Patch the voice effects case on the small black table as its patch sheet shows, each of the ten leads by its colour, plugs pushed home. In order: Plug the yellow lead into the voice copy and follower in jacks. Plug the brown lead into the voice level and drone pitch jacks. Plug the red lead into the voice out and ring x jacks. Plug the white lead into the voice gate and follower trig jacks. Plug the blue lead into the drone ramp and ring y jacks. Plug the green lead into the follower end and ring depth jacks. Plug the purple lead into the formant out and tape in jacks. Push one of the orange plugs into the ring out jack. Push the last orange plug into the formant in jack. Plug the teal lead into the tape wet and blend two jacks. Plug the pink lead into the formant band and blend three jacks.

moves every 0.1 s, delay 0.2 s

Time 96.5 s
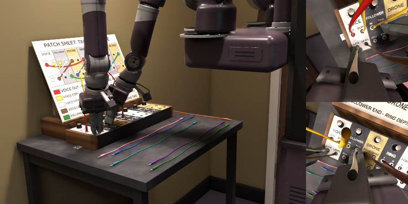C514 R460590547457590503507500600005e513474544 L451588520488596527592501540006e468465500

R502499500500500500509 L501500500500500500509
L501499500
hold
L502499500
R504498500 L502498498
R508496500 L504496494
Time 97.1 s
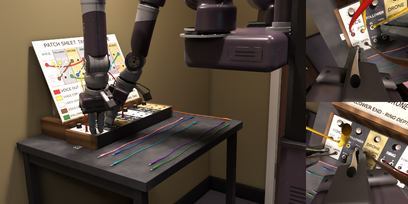C514 R460590547457590503507500600014e513474544 L451588520488596527592501540015e468465500

R519492499 L508488484
R531488498500500500500 L512481476
R542485497 L513480476
R546484498 L511484480
R539487499 L507491490
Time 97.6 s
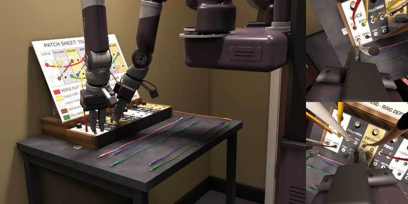C514 R470586546457590503507500600014e516466543 L454582512488596527592501540015e469458493

R528491499 L503497498
R515496500
R505499500 L500499500
hold
hold
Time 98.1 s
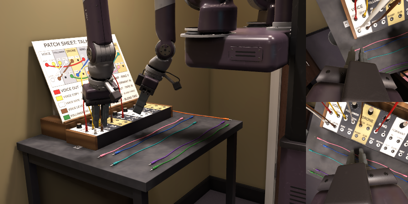C514 R485581545457590503507500600014e519460543 L456579508488596527592501540015e469455491

R504499503500499499525 L502499500499501500525
R507499506500497497500 L502500500497503500500
R511500510501494494500 L503500500495506499500
R515500515501492491500 L505500499493509499500
R518501518501490489500 L505501498491511498500
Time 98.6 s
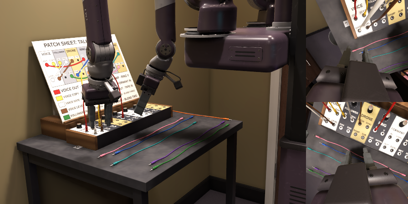C514 R487581546460592502503500600039e520459546 L457579508489596524593501537040e469455492

R521501520502488487500 L505501498490512498500
R522501521503488487500 L506501498489512499500
R521501522503488487500 L505501498489512500500
R521500522504488487500 L505501498489513500500
R521501522506488487500 L506501498488512500500
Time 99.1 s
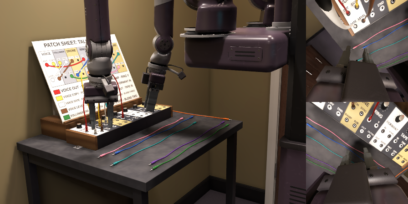C514 R497582557482598498482499598039e520456556 L459580507495600508599504516040e472455498

R521501521506488487500 L505500498488512501500
R521501520506488487500 L505501498488512501500
R520501520506489487500 L505501499488512501500
R519500520506489488500 L505501499488511501500
R520500519507488488500 L505500499488511501500
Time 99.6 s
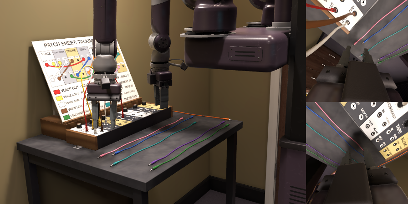C514 R508583568506600506459497591039e518457562 L461581506493599487599506491040e479457506

R519501519508488488500 L505500499488511501500
R519501519508489488500 L505501499488512502500
R519501519509489488500 L505501498489512502500
R520503520509488489500 L505502499489512503500
R521506520509488490500 L506505499488512504500
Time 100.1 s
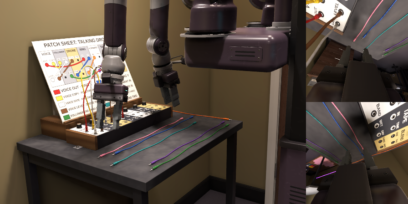C514 R519583579525594521440499580039e517461563 L463582506486593467595504468040e485462514

R523511523509489490500 L506510499489512504500
R526516525509490491500 L507515498490511504500
R525518524509491493500 L508518498491510504500
R523517521508492495500 L507518498492509504500
R517513515505494496500 L506514498495507503500
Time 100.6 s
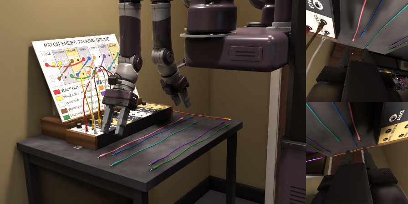C514 R532589592536584541424500565039e516473566 L466588506471584454586501448040e492474523

R510508508503496498500 L504509499497504502500
R506503502 L502504499499502501500
Re494503501
R501499499501500500500
hold
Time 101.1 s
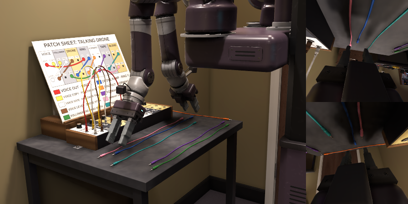C514 R538594598536579549419500559039e517479569 L468593505463579450580500440040e496480526

hold
R501506499500500500474 L501505500500500500474
R501512498 L500511501
R501514498 L500514501
R501513498 L500513500
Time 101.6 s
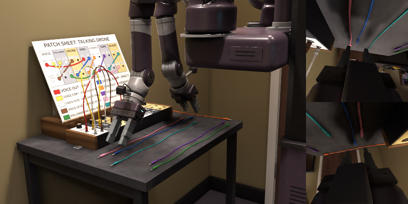C514 R538596598537579550419500559021e516482568 L468595505463579450580500441017e495483526

R501509498 L501509500
R501504499 L501504500
R501502499
hold
hold
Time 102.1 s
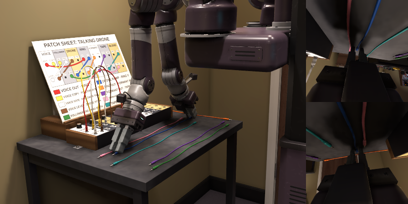C514 R538601597537578550419500559013e516486568 L468600506463579450580500441014e495487526

hold
L501502499
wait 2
R501502499499501500487 L501502499500501499486
hold
R499502501500500501500
hold
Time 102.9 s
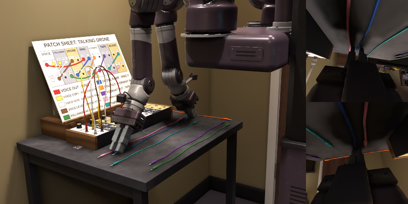C514 R539601597538578549420501560006e516486568 L467600506463579451580500440006e495487526

hold
hold
R499500501499500503500 L502499498502500499500
R499497501498500505500 L502496498504499499500
R500491500495500507500 L500490499507499498500
R499485499492500509500 L500485499510500496500
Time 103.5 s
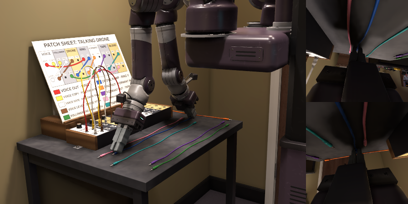C514 R538601597535580549420499559006e517485569 L468600506463580452580501440006e495485525

R499482498489500510500 L500483499512500494500
R498481498487500509500 L499482499513499492500
R496481497485500508500 L498482500513500490500
R493482497483499507500 L497483500512501489500
R492484496482498506500 L497485500511500488500
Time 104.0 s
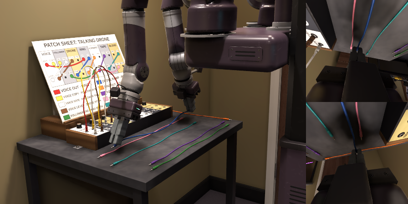C514 R537593597521592533420497560006e525468579 L467591506473591470581505441006e489469515

R491486495482498507500 L496486501511501487500
R490488495484499509500 L495487502512501488500
R489489494486500510500 L496489502513500489500
R489491493487502512500 L496491502514499491500
R489493493489504514500 L497492502514498493500
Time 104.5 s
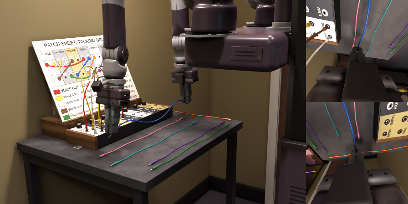C514 R531585595506600503419503558006e534457589 L464584507494599491580499440006e475457505

R490494493492507515500 L498493502514496495500
R492494493494509515500 L499494502515494497500
R492495492495510515500 L499496501515492498500
R493496493495512515500 L499496502514491499500
R494497494496513514500 L500497502514490499500
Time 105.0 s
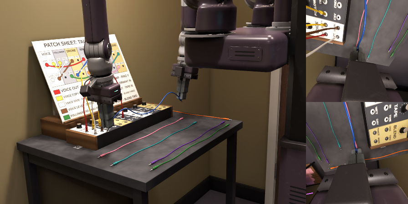C514 R525582591479597488427492567006e546457589 L463580508504598518584506446006e467455493

R494497494497514513500 L501497502514489500500
R494498493497514513500e515509492 L501497502513488500500e496504489
R496498493497515512500 L501497501512487500500
R496498493497515511500 L502498501512487500500
R495498493497515511500 L502498502512487500500
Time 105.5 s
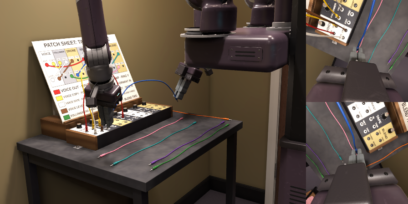C514 R521580587453588491450481585006e555461586 L463578509499591542593516468006e464458484

R495499493496515511500 L502499503511487500500
R495499493496516511500 L502499502510487499500
R495499493496516510500 L502499503510486499500
R494499493495515509500 L502499503510486499500
R494499493494515509500 L503499504510486498500
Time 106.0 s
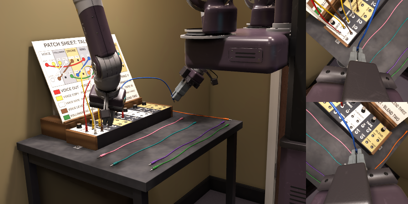C514 R518580584436576503481480596006e555467582 L463578511487580559598519496006e462464478

R493499493494516509500 L503499505511487497500
R493500492493515509500 L503499505511487496500
R491500491492514509500 L503499506510487496500
R486499486493511507500 L504499509509488496500
R481499480494508505500 L506499513509490496500
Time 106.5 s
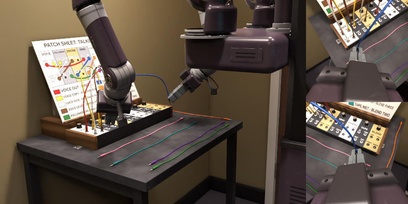C514 R514580580427566515513492599006e550474577 L464578513475569568596511525006e461473477

R474499475497505504500 L511500520507492497500
R468500473499502502500 L514500527505495498500
R465500479499501501500 L515500534
R463500489 L513500537501499500500
R462501499 L507501538
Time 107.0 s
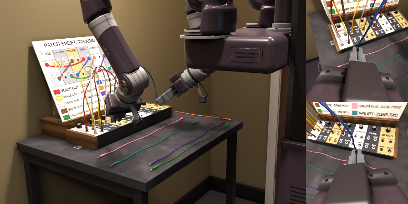C514 R500580569424562520525499597006e537476559 L469578525469562572592500540006e466478495

R462502505 L499503536
R467503507 L494505528
R474505506 L493506520
R484506504 L496507511
R493506502 L499507505
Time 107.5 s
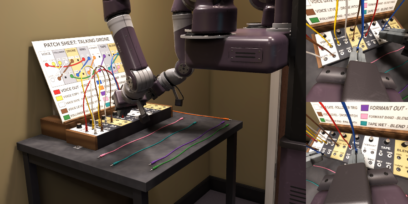C514 R480582570424562520525500597006e531478556 L469580543468561572592500540006e476479512

R498504501 L500505501
R501503500 L501502500
R501501500 L501500499
L501500499
hold
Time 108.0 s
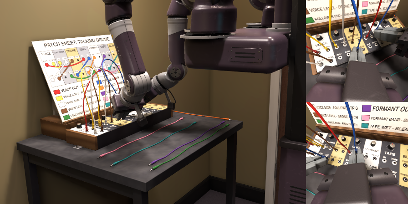C514 R476585571424562520525500597006e530481557 L469583546468561572592500540006e476481513

hold
hold
hold
hold
R502503499 L500503501
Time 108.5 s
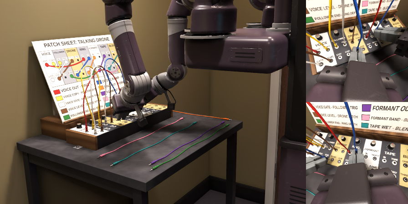C514 R476585571424562520525500597006e530481557 L469583546468561572592500540006e476481513

R503506498 L500506502
R502505498 L501506501
R501503499 L501504500
R501502500 L502501500
R501501501 L502500501
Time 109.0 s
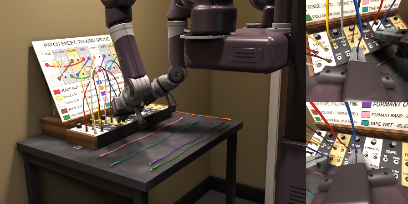C514 R476588571423561520525500597006e530483556 L468586546468561572592500540006e477484514

R500501501 L501500502
R499501500500500499500 L499499502
R500500499 L498499501
R501499497 L498499498500500501500
R503499497 L500499497
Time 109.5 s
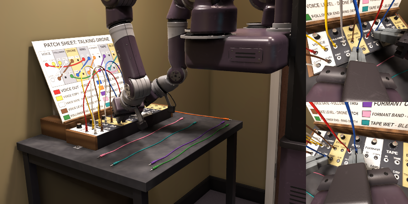C514 R476588571424562520525500597006e530484556 L468586547469562572592500540006e477483514

R504500498 L501499497
R505500500 L503499497
R505500501 L504500498
R503500502 L503500500
R501500502 L502500502
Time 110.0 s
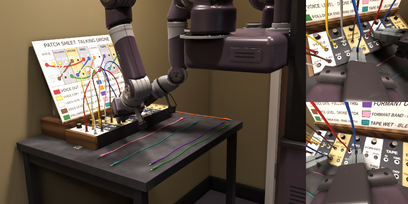C514 R476588570423561519524500597006e530484557 L468586546468561572592501540006e477484514

R501501501 L501501501
R501502500 L501502499
R502502499
hold
L501500499
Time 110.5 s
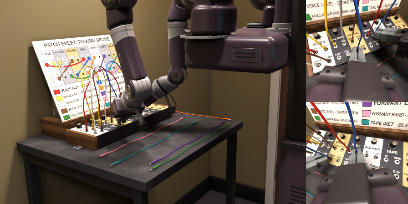C514 R476588570423561519525500597006e530484557 L468586546468561572592501540006e477485514

hold
hold
R502501500499500497500 L501501499497500499500
R503502500499500495500 L501501499495500498500
R503502500498500490500 L501501499491500496500
R504501499497500484500 L502501498487500494500
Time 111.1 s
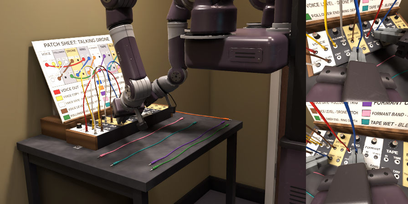C514 R476588571425563519525500597006e530483557 L468587546468563571592501540006e477483514

R505500499496500482500 L502499498485500493500
R504498499496500482500 L502498498484500493500
R504498499496500483500 L501498498485500494500
R504498499496500483500 L501497499486499494500
R503497499496500484500 L501497499486499494500
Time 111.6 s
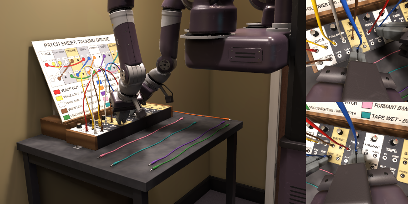C514 R477589570446583514524500597006e527473557 L469587546477582552592501539006e481470518

R503497499496500484500 L501497499487500494500
R503498499498500490500 L501497499492500497500
hold
L501498499500500500500
hold
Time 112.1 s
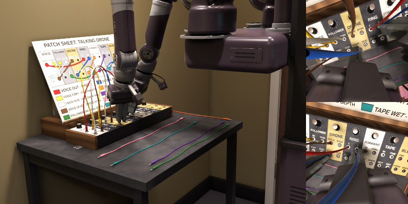C514 R478588570468594508524500597006e525470558 L469586545485593532592501540006e484464520

hold
R502499499500500502500 L501499499504500502500
R502500499501500503500 L501500499507500503500
R502503499 L501503499
R502507499500500499500e495507501 L501506499500500500500
